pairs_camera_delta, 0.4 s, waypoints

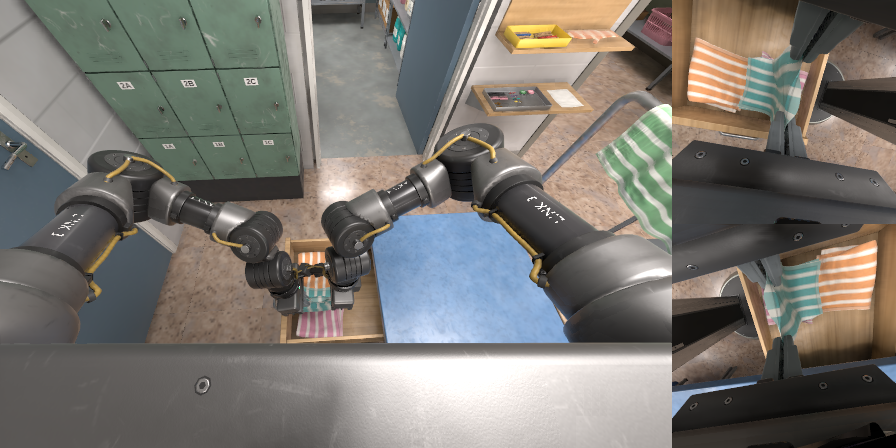R 2 192 665, -10 58 81, -7 -82 57, 3. L -83 206 677, 24 55 80, 6 82 -57, 3. Base. Head 0 58. Camera 1624, 0 -53 -85

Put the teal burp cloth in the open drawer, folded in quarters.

R: position x=+3 y=+73 z=+19 rotation rx=-7.7 ry=+0.1 rz=+0.0 grip=+1 | L: position x=+2 y=+74 z=+19 rotation rx=-7.2 ry=+0.4 rz=-0.2 grip=+1 | base forward=+0 left=+0 turn_left=+0.0
